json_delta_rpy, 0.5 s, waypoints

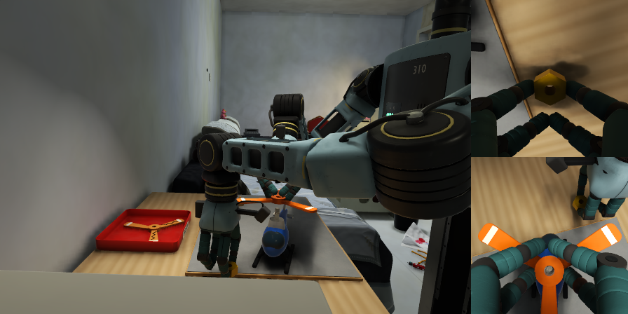R 390 8 925, 17 51 -84, 95 -32 0, 2, tips 19 -11 128, 19 6 127, -19 21 131, -19 -20 131. L 514 99 810, 0 0 -100, 31 95 0, 26, tips 18 21 131, 19 -21 131, -19 -6 126, -19 6 126. Base. Camera 516 612 1114, -5 -98 -18, -100 5 3

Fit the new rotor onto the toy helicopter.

{"right": {"position": {"x": 0.1, "y": 0.1, "z": -17.4}, "rotation": {"roll": -0.9, "pitch": 0.4, "yaw": 0.0}, "thumb": {"thumb_x": 0.0, "thumb_y": -0.5, "thumb_z": -0.5}, "index": {"index_x": 0.0, "index_y": -0.2, "index_z": -0.1}, "middle": {"middle_x": 0.0, "middle_y": -13.9, "middle_z": -4.8}, "ring": {"ring_x": 0.0, "ring_y": 13.0, "ring_z": -4.8}}, "left": {"position": {"x": 0.1, "y": 0.0, "z": 0.0}, "grip": 0.10, "thumb": {"thumb_x": 0.0, "thumb_y": -12.2, "thumb_z": -4.0}, "index": {"index_x": 1.0, "index_y": 22.0, "index_z": -9.0}, "middle": {"middle_x": 0.0, "middle_y": 4.6, "middle_z": -2.0}, "ring": {"ring_x": 0.0, "ring_y": -4.7, "ring_z": -2.5}}, "base": {"forward": 0.0, "left": -0.1, "turn_left": 0.0}}
